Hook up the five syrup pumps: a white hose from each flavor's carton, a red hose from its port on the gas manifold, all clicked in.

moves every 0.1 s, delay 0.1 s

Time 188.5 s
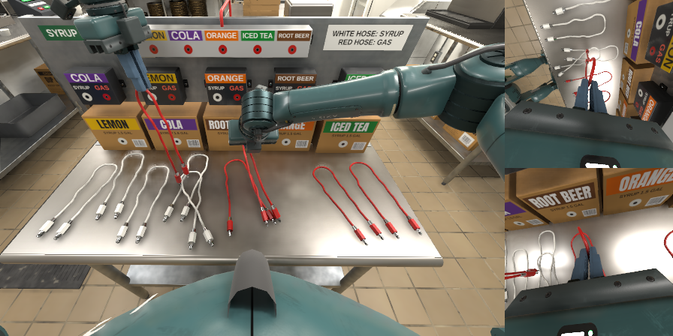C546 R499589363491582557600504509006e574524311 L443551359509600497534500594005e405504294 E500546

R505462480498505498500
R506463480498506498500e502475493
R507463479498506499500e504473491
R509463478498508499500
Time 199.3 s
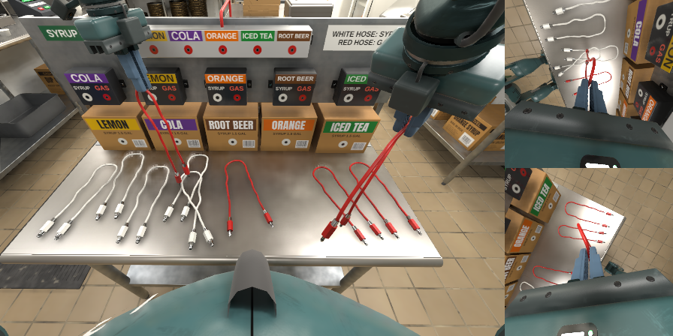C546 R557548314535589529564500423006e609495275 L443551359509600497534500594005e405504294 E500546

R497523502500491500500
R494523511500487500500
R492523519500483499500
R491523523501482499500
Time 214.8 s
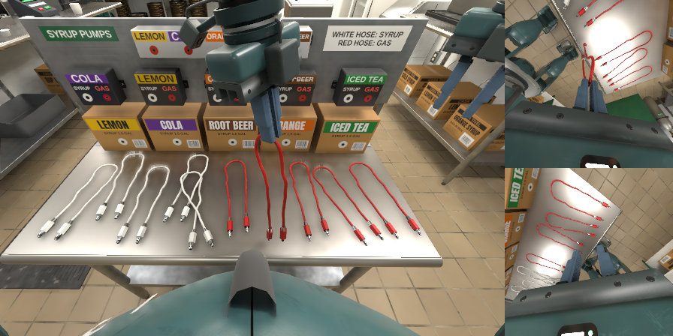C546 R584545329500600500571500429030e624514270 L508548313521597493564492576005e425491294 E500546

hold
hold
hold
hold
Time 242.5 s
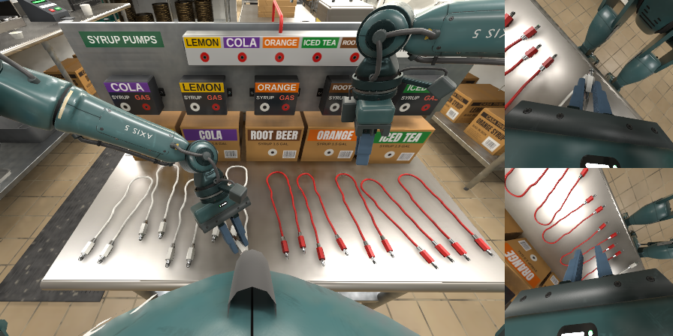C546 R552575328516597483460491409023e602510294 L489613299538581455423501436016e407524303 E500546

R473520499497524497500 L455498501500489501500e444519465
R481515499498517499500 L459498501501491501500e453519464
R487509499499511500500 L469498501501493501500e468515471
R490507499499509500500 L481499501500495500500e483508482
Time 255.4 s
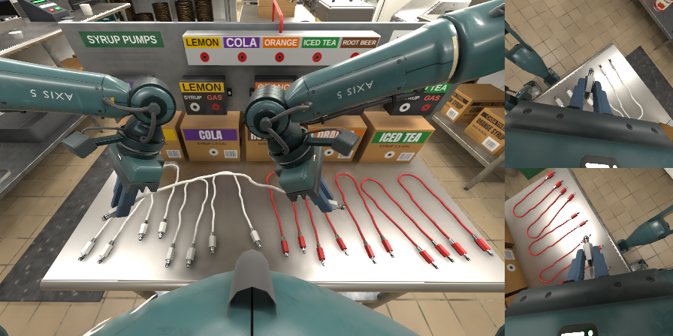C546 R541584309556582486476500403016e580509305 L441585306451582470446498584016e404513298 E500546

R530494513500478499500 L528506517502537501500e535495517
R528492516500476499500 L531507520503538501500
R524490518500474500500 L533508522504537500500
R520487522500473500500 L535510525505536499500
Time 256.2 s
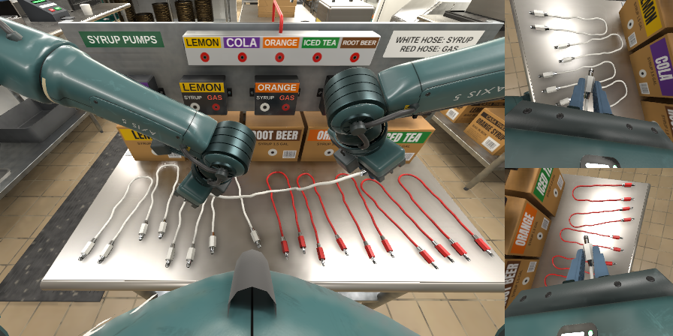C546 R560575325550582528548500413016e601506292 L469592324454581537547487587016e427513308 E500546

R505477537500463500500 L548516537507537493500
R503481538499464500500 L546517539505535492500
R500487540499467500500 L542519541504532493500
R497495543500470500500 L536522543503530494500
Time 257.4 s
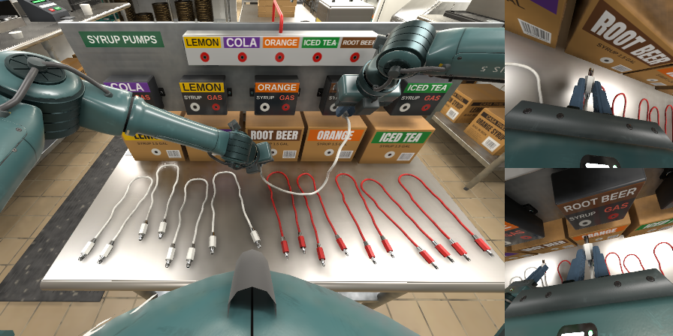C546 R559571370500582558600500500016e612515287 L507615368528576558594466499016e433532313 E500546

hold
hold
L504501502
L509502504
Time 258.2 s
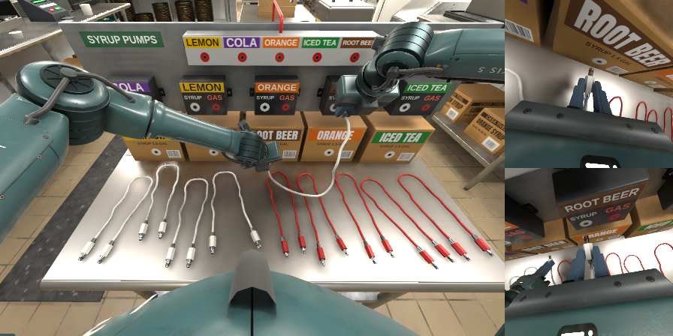C546 R559571370500582558600500500016e612515287 L515618372528577558594466500016e442536314 E500546

L510505511
L503504509
L500502508
L500501508
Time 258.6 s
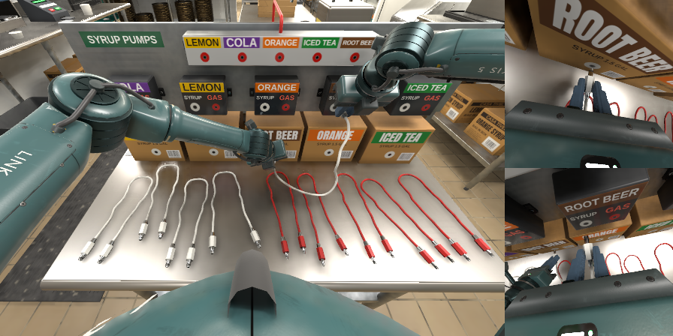C546 R559571370500582558600500500016e612515287 L518620377528576558594466500016e446538314 E500546

L500501508
L500500508
L499499506
hold
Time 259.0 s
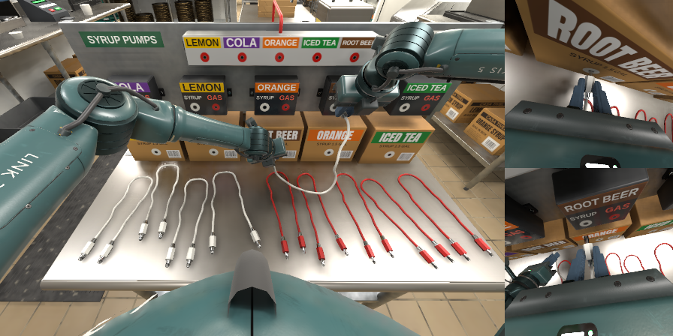C546 R559571370500582558600500500016e612515287 L518620379529577557594466500016e447539314 E500546

hold
hold
L499499506
L499499509
L499499511502499500500
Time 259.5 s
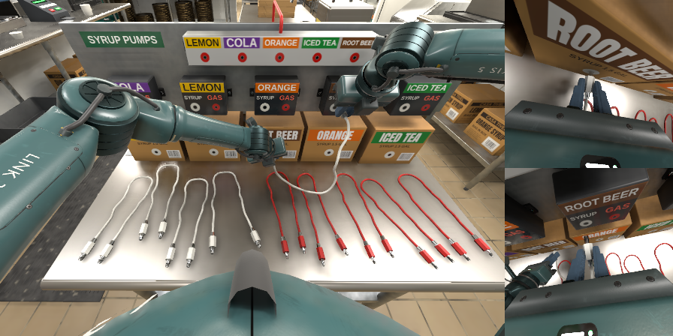C546 R559571370500582558600500500016e612515287 L518620380528577557594465500016e448540314 E500546

L499498512
L498498514503499500500e502506500
R500501501 L498498515e499510500
L498498515e500508500
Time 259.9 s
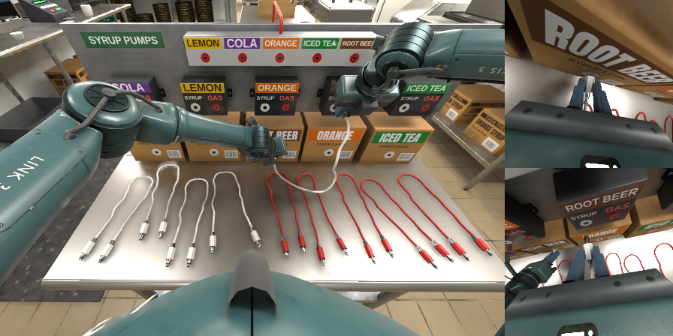C546 R559571370500582558600500500016e612515287 L519620381528577558594466500016e449541314 E500546

hold
hold
L498498513503499492500
L498498515503499485500
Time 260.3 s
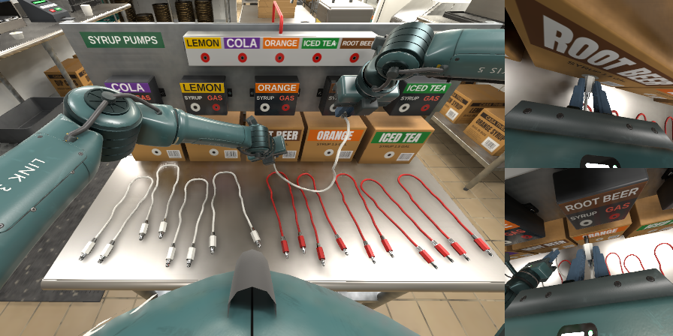C546 R559571370500582558600500500016e612515287 L519620382529576558594465500016e448542314 E500546

L498498515502499481500
L498498516502499483500
L498498515502499496500
L498498515502498510500
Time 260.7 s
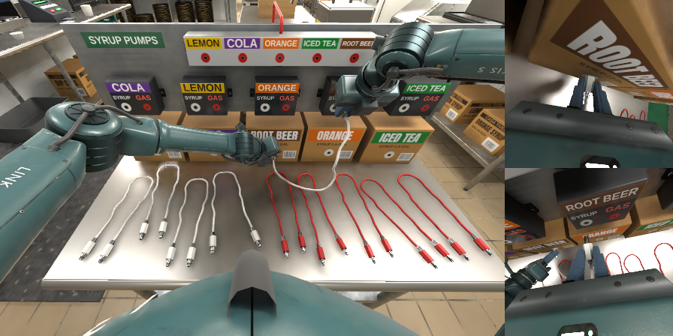C546 R559570370500582558600499500016e613515287 L519620382545568557584445500016e440547314 E500546

L498498515503498518500
L498498514503499518500
L499498510502499511500
L499499505502500504500
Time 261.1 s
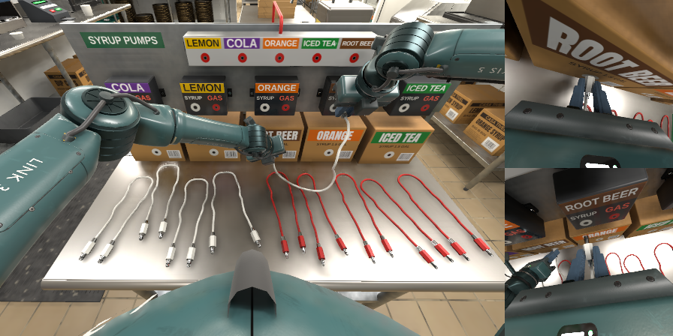C546 R559571370500582558600500500016e612515287 L519620382528577557594466500016e448542314 E500546

L499499502501500500500
L499499500
L500499499
hold
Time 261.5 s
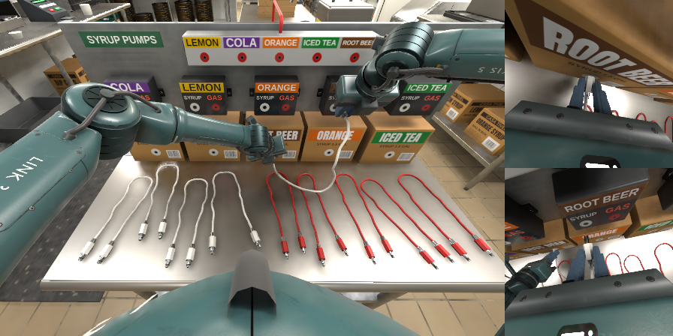C546 R559571370500582558600500500016e612515286 L518620381528577557594466500016e448541314 E500546

hold
R500503503
R500506507
R501509512
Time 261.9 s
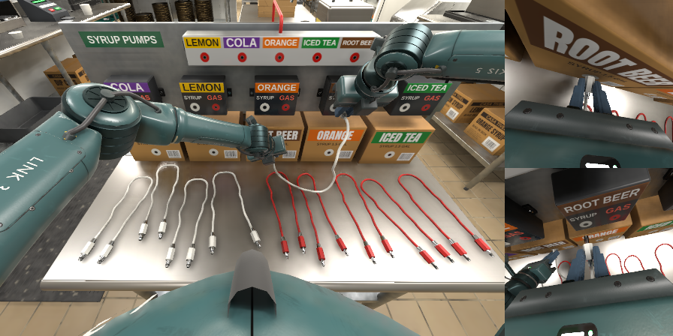C546 R559572371500582558600500500016e612515287 L518620381528577558594466500016e448541314 E500546

R501509514 L499499499
R501508513
R500504510
R500502508
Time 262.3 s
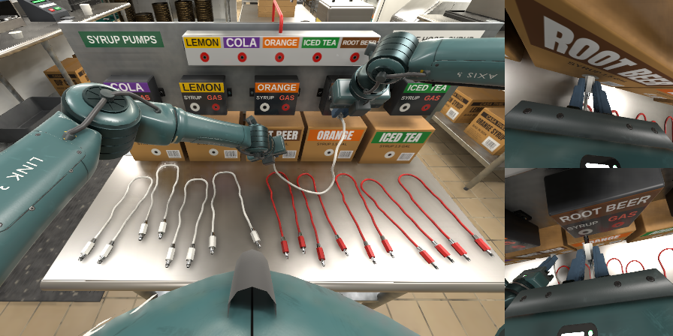C546 R559576377500582558600500500016e609518291 L518620381528577558594465500016e448541314 E500546

R500501506
R500500507
R500499507
R500499505
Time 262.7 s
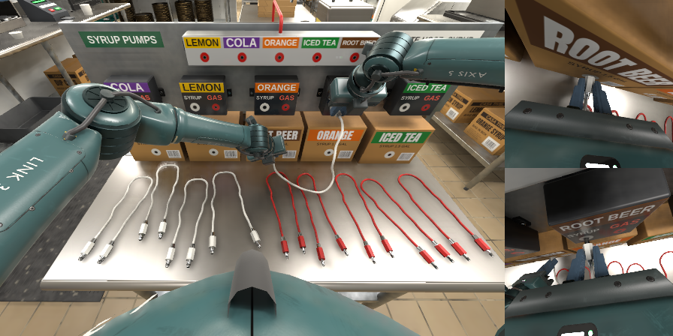C546 R559576379500582557600500500016e608518292 L518620382528577558594465500016e448541314 E500546

hold
hold
R500499506502500500500
R500499508
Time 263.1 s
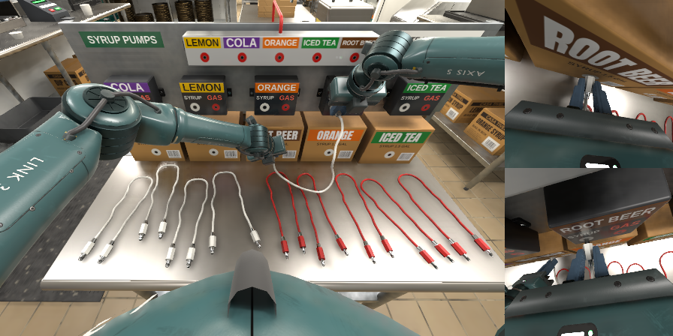C546 R560576380500582557600500500016e608518292 L518620382528577558594465500016e448541314 E500546

R500499510502500500500
R500499512
R500499514503500500500
R500499516
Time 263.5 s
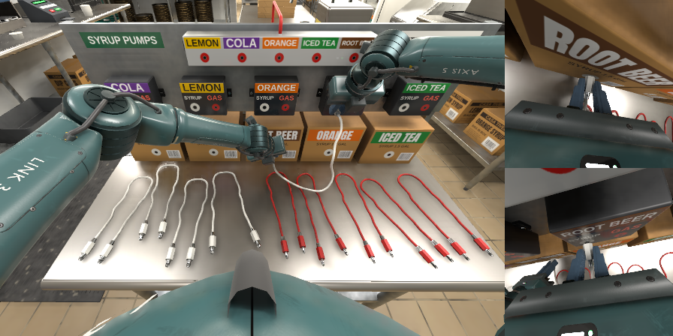C546 R559576382501582557600499500016e606518294 L518620382528577558594465500016e448542314 E500546

hold
hold
hold
hold
R500499513504500508500
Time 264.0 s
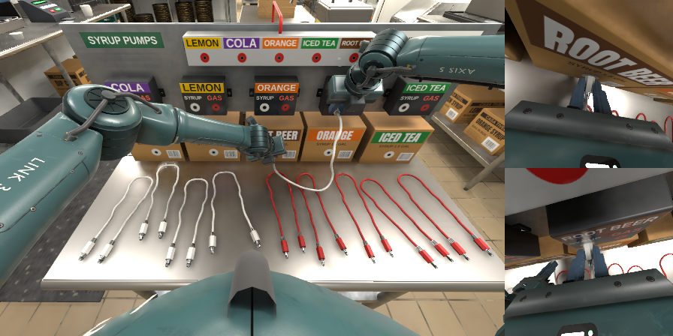C546 R559576383501582557600499500016e606519294 L518620382528576558594465500016e448542314 E500546

R500499514504500516500
R500499514504500520500
R500499514504500517500
R500499514504501503500
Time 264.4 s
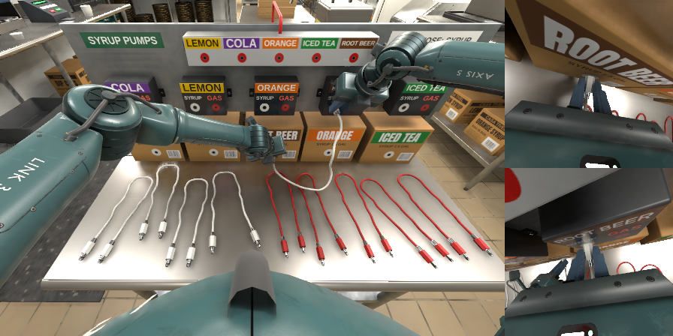C546 R559576383481580557597523500016e612524291 L518620382528576558594466499016e448542314 E500546

R500499513504501490500
R500499513504500483500
R500498513504500482500e481486512
R500499508503499488500
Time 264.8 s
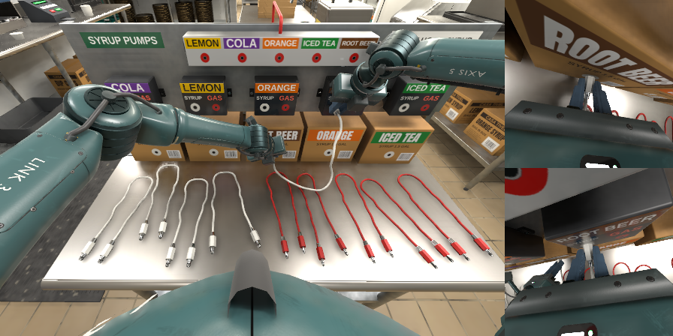C546 R560576383498583556600503499016e607519294 L518620382528576558594466499016e448542314 E500546

R500499503
R499499500502499500500
R499500498501499500500
hold
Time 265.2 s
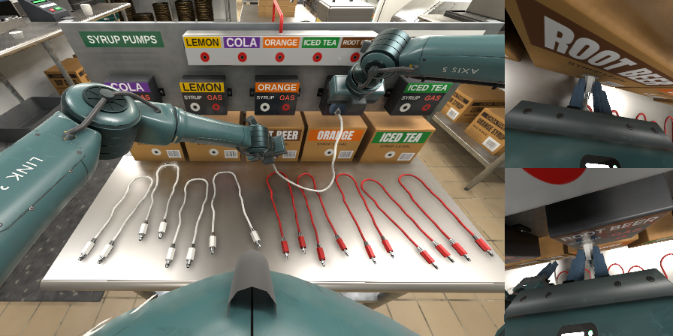C546 R560576382500582557600500500016e606518293 L518620381529576558594465499016e448541314 E500546

R499500498
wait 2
R499499504501500500500
R499499509502500501500
R500498512503500508500
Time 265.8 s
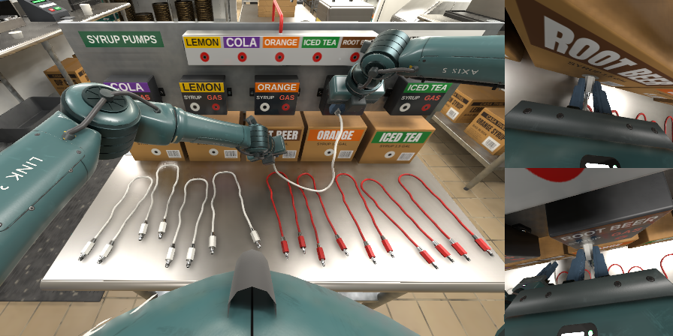C546 R560576382501582557600500500016e606518294 L518620382528577558594465500016e448542314 E500546

R500499514503500515500
R500499514504500519500
R500499514504500517500
R500499513504500504500
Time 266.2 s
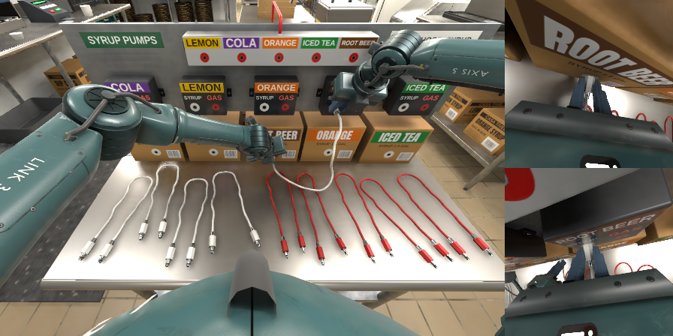C546 R559576383483581557598521500016e612523291 L518620382528576558594466500016e448542314 E500546

R500499513504500489500
R500499513504500482500
R500499513504500484500
R500499513504500497500
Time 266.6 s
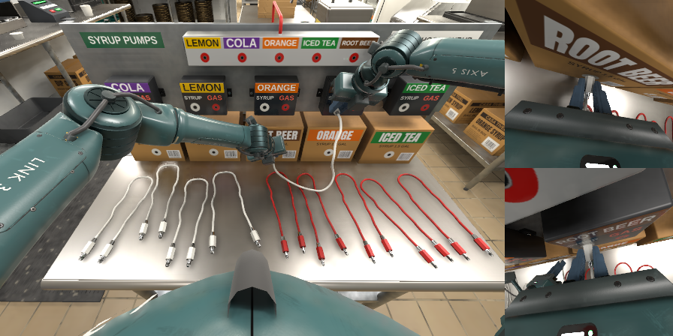C546 R560576383493582556600509499015e608521293 L518620382528576558594466499016e448542314 E500546

R499499513504499508500
R500499513504499502500e499500501
R500500512504500491500e488492508
R500500507504500490500
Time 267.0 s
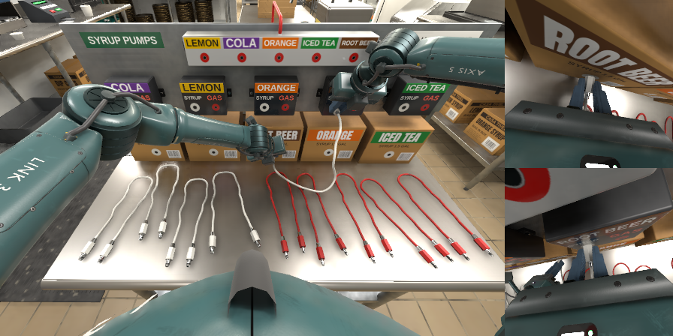C546 R559576383495582556600506500014e606519294 L518620382528576558594466499016e448542314 E500546

R500500502503500495500
R499501499501500499500
R499501497
hold
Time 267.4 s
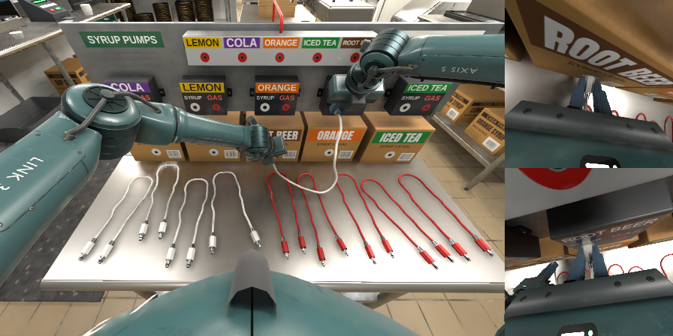C546 R560576382501582557600500499014e606518293 L519620381529576558594465499016e448541314 E500546

hold
R499500504501499500500
R499499510502499502500
R500499513502500508500
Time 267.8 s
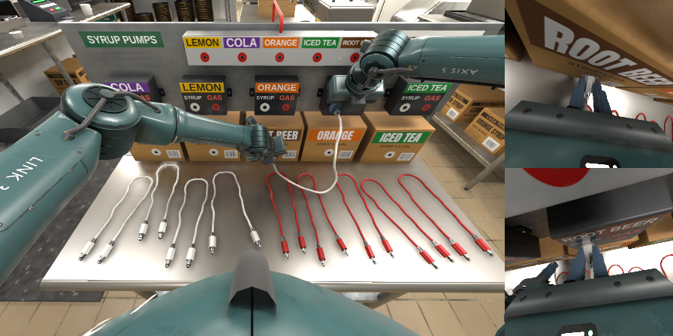C546 R560576383500582558600500500014e606519294 L518620382529577558594465499016e448542314 E500546

R500499514503500515500
R500499514504500519500
R500499514504501517500
R500499514504501504500
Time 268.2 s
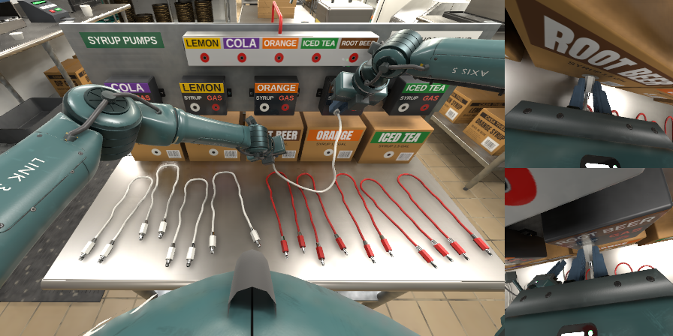C546 R559576383483581557598520500014e611523291 L518620382528576558594466500016e448542314 E500546

R500499515504500490500
R500499515504500483500
R500499515505500484500
R500499515505500497500
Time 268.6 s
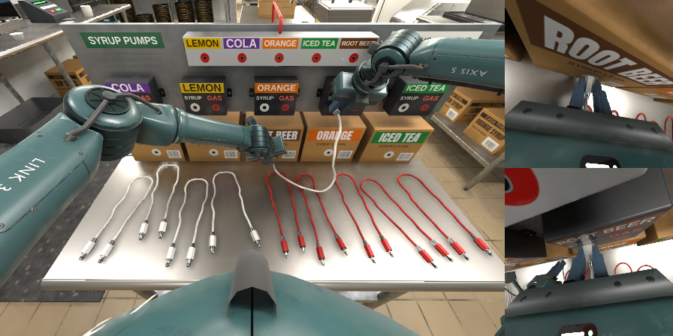C546 R560576383495582556600507500014e607520294 L518620382528576558594466499016e448542314 E500546

R500499515505500508500
R500499515505500502500
R500499514504500491500e487491508
R500499509504500491500e490492506
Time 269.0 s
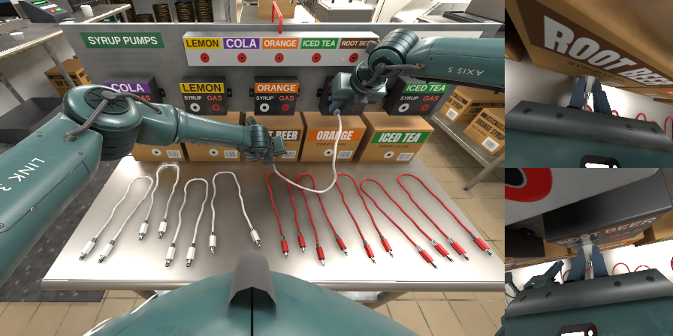C546 R559576383495583556600506500014e606519295 L518620382528576558594466499016e448542314 E500546

R500500504503500496500
R500500501502500499500
R499500499
R499500498501499500500
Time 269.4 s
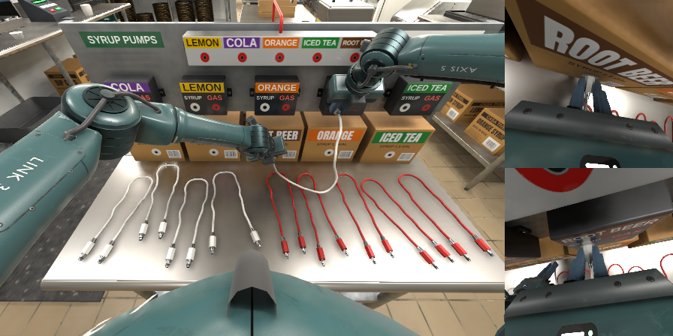C546 R560576382501582557600500499014e606518294 L519620381529576558594465499016e448541314 E500546

hold
hold
R499500498500500500516 L499499499500500501514
hold
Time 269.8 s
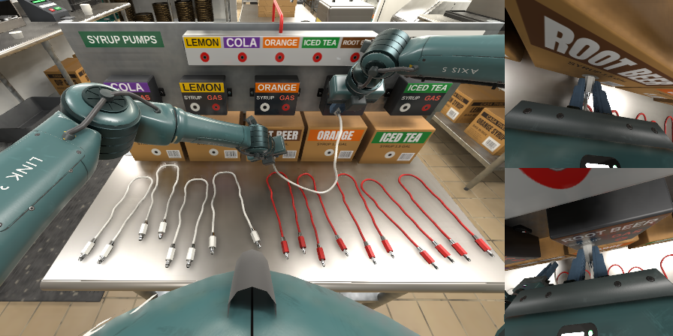C546 R560576382500582557600500500014e606518293 L518620381529577558594465499016e448541314 E500546

L500499499500500500500
R501500500 L500500500
hold
hold
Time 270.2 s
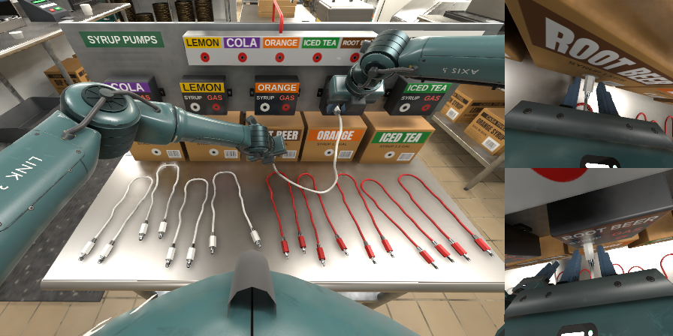C546 R560576382500582557600500500030e607518293 L518620381528577558594466499030e448541314 E500546

L500499499
L498495496
L496489492
L490480485499499500500
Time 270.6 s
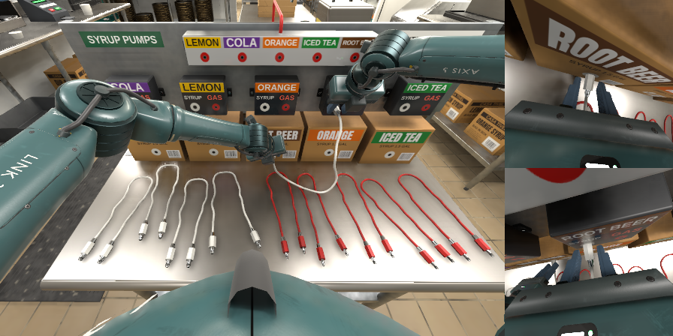C546 R560576382500582557600500500030e607518293 L518618379528577558594466499030e446539314 E500546

L481471479498498501500e475468498
L467467477496496503500e469463495
L456467478493493504500e465463491
L450469478491492504500e462465487
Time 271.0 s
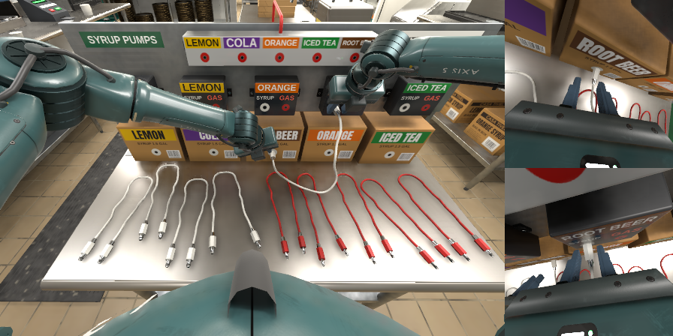C546 R560576382500582557600500500030e607518293 L507606371523580556595468505030e436528313 E500546

R500499500 L449469479491491504500e461467483
R500495496 L450470480491491504500
R500489492 L456474481491492503500
R498482485499502500500 L465479485492494502500
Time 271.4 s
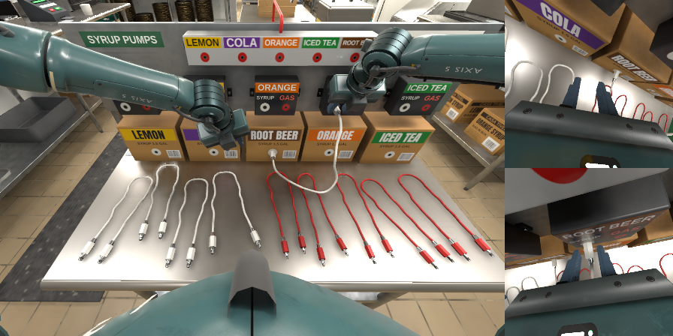C546 R560573380500582557600500500030e608517292 L484591361512588546594476523030e416512304 E500546

R494479479498506500500 L474484489494495502500
R487488478496514500500 L483490493
R479502479493522501500 L488493495498497501500
R471512478490530502500e464488522 L482489493496496501500
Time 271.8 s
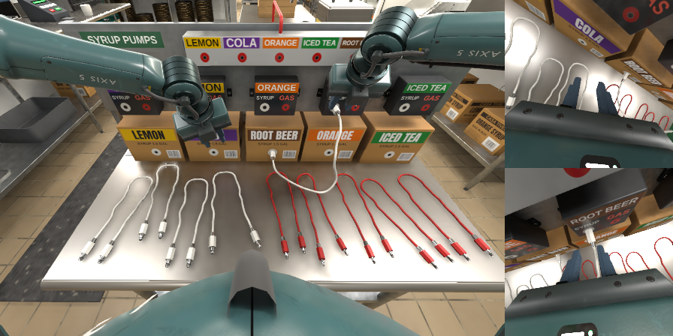C546 R556568372508584553599500485030e607513291 L476586358508590542594479528030e411510301 E500546

R467517476490535503500e457491525 L473483488494495501500
R466518474492537504500e457497523 L464476483493493501500
R467519474493536505500e461502520 L460473481492492501500
R472517477495532505500 L464475483492492501500
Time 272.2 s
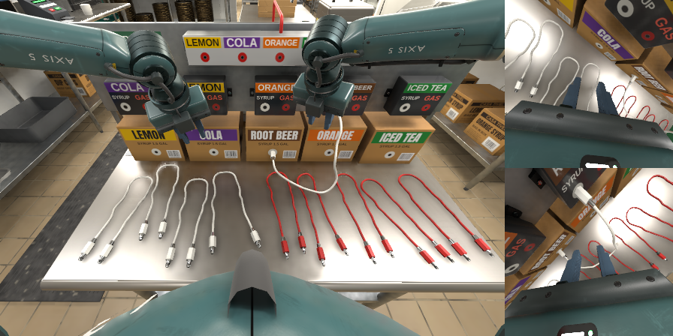C546 R540577360526592529574500433030e586510303 L461576351503594533590483540030e400505291 E500546

R477513481497527504500 L472480486493494501500
R485509487498519502500 L482487491495496500500
R491506492499512501500 L488492494497497500500
R492506492500511501500 L486491493497497501500
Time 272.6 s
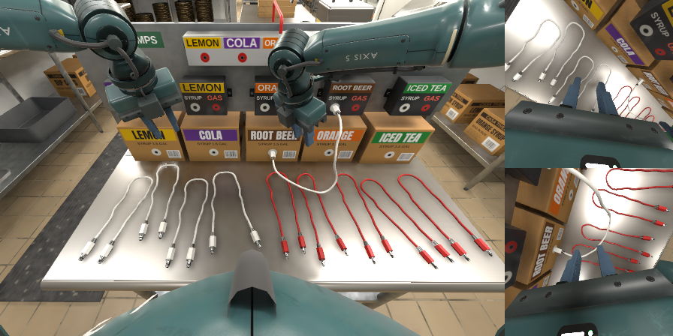C546 R532581354530594517550499414030e578512307 L452570347501597526587487547030e394505285 E500546

R489508489500514502500 L479485490496495500500e491495486
R482511483500522501500 L469478485494493500500
R478515478500529501500 L461472480491491500500
R477516476500531500500 L456468477490490499500
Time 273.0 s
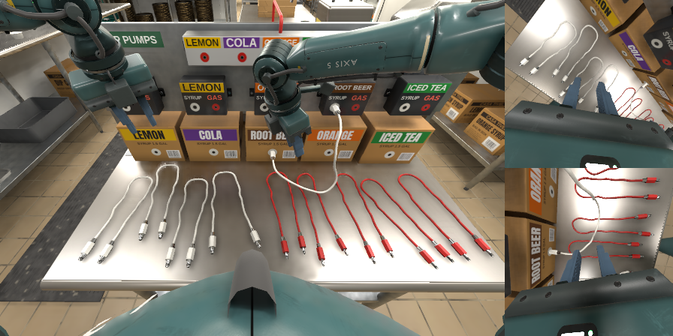C546 R525586347532595506521500402030e571514309 L439561340498599517582492557030e388503277 E500546

R479515477500530499500 L456466476490489499500
R484511483501523499500 L460469478491490499500
R490508488500515499500 L466474482492492499500e491499482
R493506491500512499500 L476482487494494499500
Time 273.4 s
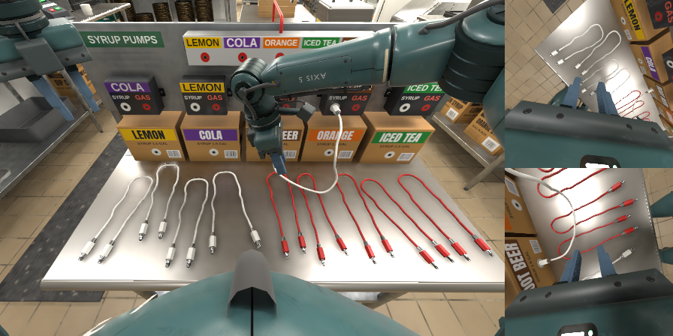C546 R518591339534594495486500401030e564518311 L422547331499600504573498568030e381504267 E500546

R493506490500513498500 L486489492496496499500
R489510485499519497500e485504502 L493495497
R484514479498527496500
R481517473497533494500
